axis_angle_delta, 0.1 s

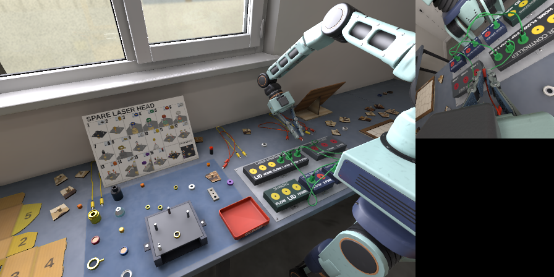R 409 -51 83, -77 -9 -64, 18 92 -34, 10. Base. Camera -118 592 587, 76 -32 -57, -41 -91 -4

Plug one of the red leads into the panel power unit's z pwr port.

position: -0.6 -0.9 4.5; rotation: -0.80 -0.01 -0.59 25.7; gripper: 0.0
base: 0.0 0.0 0.0
